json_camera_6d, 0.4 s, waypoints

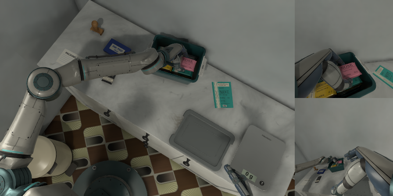R 160 214 566, -59 -42 69, 64 -76 9, 93, tips 15 -10 122, 21 103 119, 4 105 123, -13 105 119, -28 101 98. L 152 -148 972, 53 38 76, -31 92 -24, 23, tips 16 -15 122, 15 -76 123, 7 -32 70, -8 -28 65, -17 -31 57. Camera 1010, 0 -28 -96
{"right": {"position": [0.160, 0.214, 0.566], "rotation": [-0.488, -0.494, -0.720, 0.639, -0.764, 0.091], "gripper": 0.093, "thumb": [0.015, -0.010, 0.122], "index": [0.021, 0.103, 0.119], "middle": [0.004, 0.105, 0.123], "ring": [-0.013, 0.105, 0.119], "little": [-0.028, 0.101, 0.098]}, "left": {"position": [0.152, -0.148, 0.972], "rotation": [0.789, 0.112, -0.604, -0.313, 0.920, -0.238], "gripper": 0.023, "thumb": [0.016, -0.015, 0.122], "index": [0.015, -0.076, 0.123], "middle": [0.007, -0.032, 0.070], "ring": [-0.008, -0.028, 0.065], "little": [-0.017, -0.031, 0.057]}}

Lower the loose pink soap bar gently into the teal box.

{"right": {"position": [0.160, 0.214, 0.566], "rotation": [-0.487, -0.494, -0.720, 0.639, -0.763, 0.091], "gripper": 0.093, "thumb": [0.015, -0.010, 0.122], "index": [0.021, 0.103, 0.119], "middle": [0.004, 0.105, 0.123], "ring": [-0.013, 0.105, 0.119], "little": [-0.028, 0.101, 0.098]}, "left": {"position": [0.153, -0.146, 0.975], "rotation": [0.789, 0.112, -0.604, -0.311, 0.920, -0.237], "gripper": 0.008, "thumb": [0.018, -0.028, 0.120], "index": [0.016, -0.063, 0.121], "middle": [0.007, -0.032, 0.070], "ring": [-0.008, -0.028, 0.063], "little": [-0.016, -0.031, 0.058]}}
